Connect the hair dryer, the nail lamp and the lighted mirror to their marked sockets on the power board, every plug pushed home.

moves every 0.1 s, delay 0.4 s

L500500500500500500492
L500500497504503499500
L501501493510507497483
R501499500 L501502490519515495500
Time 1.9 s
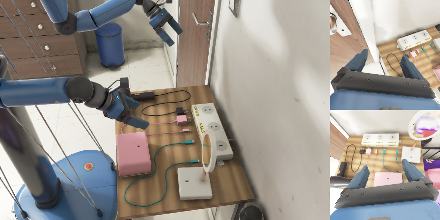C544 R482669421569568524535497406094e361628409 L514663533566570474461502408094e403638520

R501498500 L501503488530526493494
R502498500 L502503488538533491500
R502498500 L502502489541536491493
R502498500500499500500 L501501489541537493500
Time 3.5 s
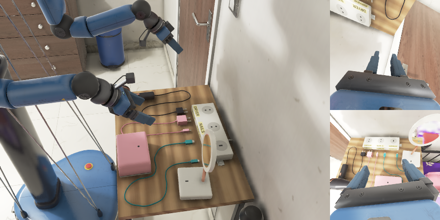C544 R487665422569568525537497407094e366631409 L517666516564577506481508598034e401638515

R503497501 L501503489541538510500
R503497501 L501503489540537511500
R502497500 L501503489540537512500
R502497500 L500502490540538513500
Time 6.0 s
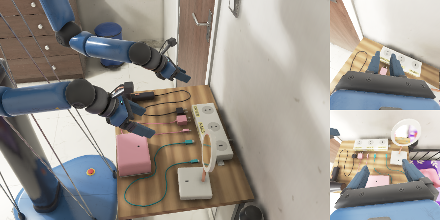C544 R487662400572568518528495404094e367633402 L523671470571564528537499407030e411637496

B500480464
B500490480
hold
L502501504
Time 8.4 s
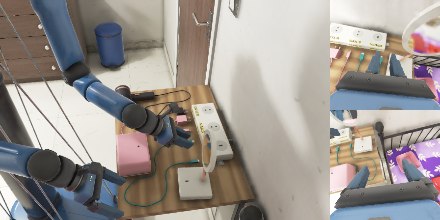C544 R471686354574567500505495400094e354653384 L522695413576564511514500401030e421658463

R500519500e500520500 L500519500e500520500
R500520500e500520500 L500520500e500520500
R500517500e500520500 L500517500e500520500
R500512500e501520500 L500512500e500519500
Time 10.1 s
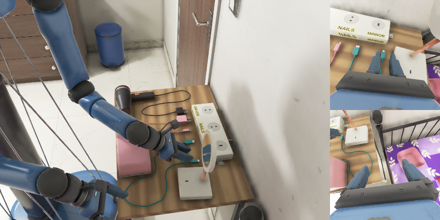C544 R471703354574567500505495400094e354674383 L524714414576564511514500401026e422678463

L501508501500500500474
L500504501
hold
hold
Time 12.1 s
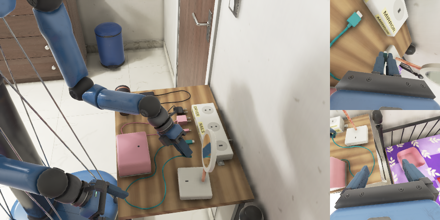C544 R471704354574567500505495400094e354674384 L521711412556577469556437446013e420679469

L507503472485491536500
L508501475491494533500
L507500481496496527500
L504502488499498519500
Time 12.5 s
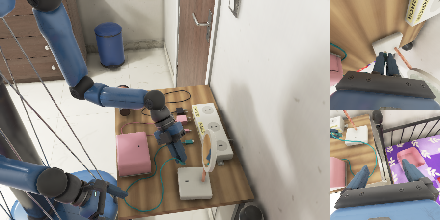C544 R471703354574567500505495400094e354674383 L516710403537573443586450491013e421679470

L501505495500499510500
L500505498500499504500
L500502500500500501500
L500500500
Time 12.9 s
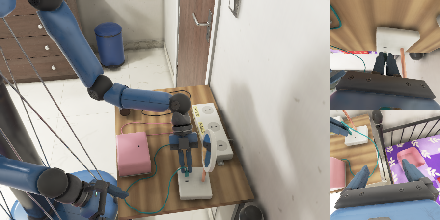C544 R471704354574568500505495400094e354674383 L520711393508576436600493504013e440673463

hold
hold
hold
hold
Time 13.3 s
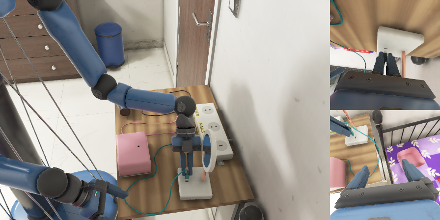C544 R471704354574567500505495400094e354674383 L520713392503577436600500504013e445671461

L500501500
L500503500
L500504499
L500505499
L500505500
L500505500
L500508500
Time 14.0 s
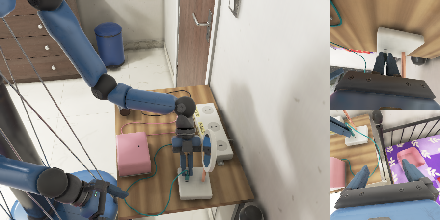C544 R471704354574567500505495400094e354674383 L520714392503577436600500504013e445671461

L500511500
L500514500
L500517500
L500518500
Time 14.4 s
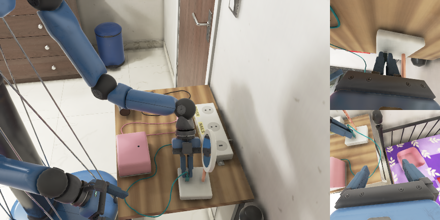C544 R471703354574567500505495400094e354674383 L520715392503577436600499504013e445671461

L500517500
hold
L500515500
L500511500
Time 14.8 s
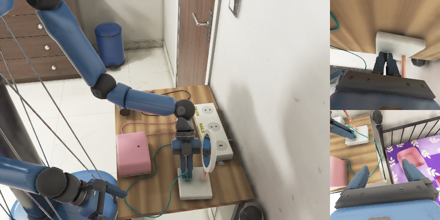C544 R471703354574567500505495400094e354674384 L520717392504575434600499504013e445671461

L500506500
L500502500503500501500
L500499500
L500498500
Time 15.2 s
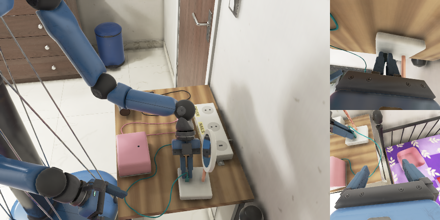C544 R471703354574567500505495400094e354674384 L520717392503575434600499504013e445671461

hold
hold
L500498500500500500512
hold
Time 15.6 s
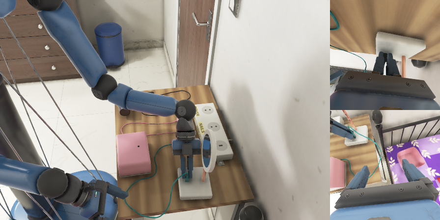C544 R471704354574568500505495400094e354674383 L520717392503577436600500504013e445671461

hold
hold
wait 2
L500498503500500499500
L500492509500501497500
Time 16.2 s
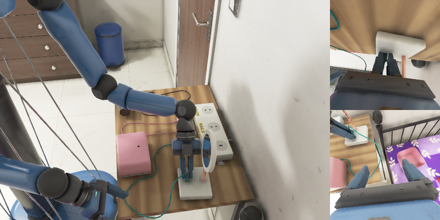C544 R471704354574567500505495400094e354674383 L520716392503577436600500504023e445671461

L500489517502503489500
L499490525505507477500
L499493529509511468500
L499496528513513464500
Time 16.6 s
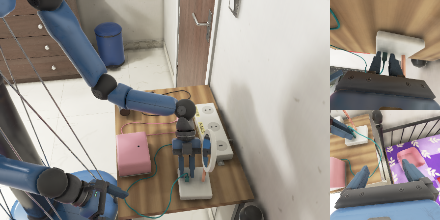C544 R471704354574567500505495400094e354674383 L520716392503577436600499504025e445671461

L499497527518514464505
L498497527523513466500
L498498528528512470509
L499499530533512475500
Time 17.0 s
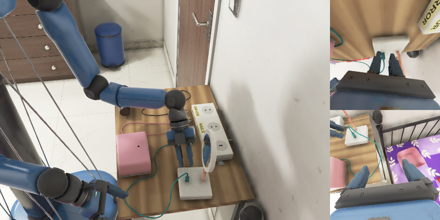C544 R471704354574567500505495400094e354674383 L520712403521578441594468492025e434676466

L499499530536512479500
L499499530537512482500
L498500529538513486500
L497499528538513489500
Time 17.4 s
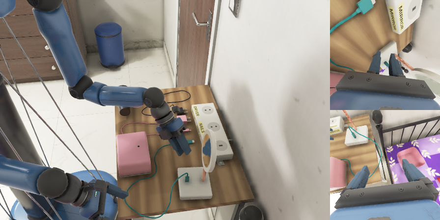C544 R471704354574567500505495400094e354674383 L519710415551576460563435458033e418680472

L498499524534511491500
L499502519528509494500
L501505513520507496500
L503507508511504498500
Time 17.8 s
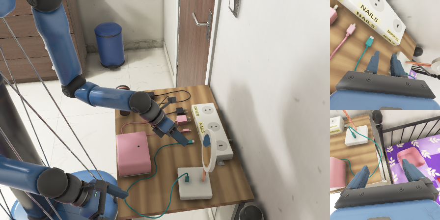C544 R471704354574567500505495400094e354674383 L519710428567573491534458416034e411680474

L502507504505502499500
L501503501
hold
hold
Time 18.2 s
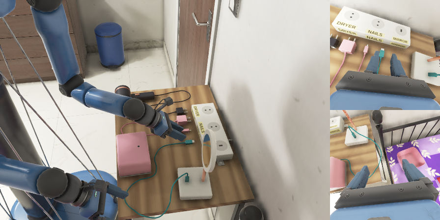C544 R471704354574567500505495400094e354674383 L518711437575565510517496402034e409680476

hold
hold
hold
hold
L504503501
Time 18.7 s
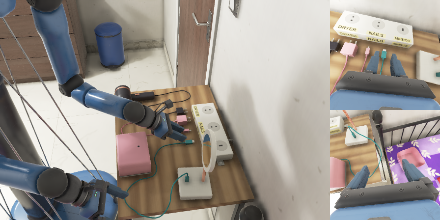C544 R471704354574567500505495400094e354674383 L519712438576564512515500401034e409680476

L509507502
L512513502
L513518502
L510518502
L506515501
L502510500
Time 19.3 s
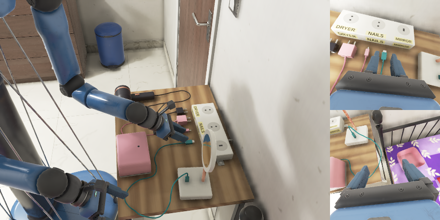C544 R471704354574567500505495400094e354674383 L522715438576564512516500401034e410680475

L500506500500500500466
L500503500
hold
hold
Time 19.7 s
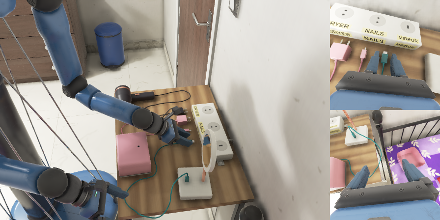C544 R471704354574567500505495400094e354674383 L526722439576564512516500401034e413680473

R500500500
hold
hold
hold
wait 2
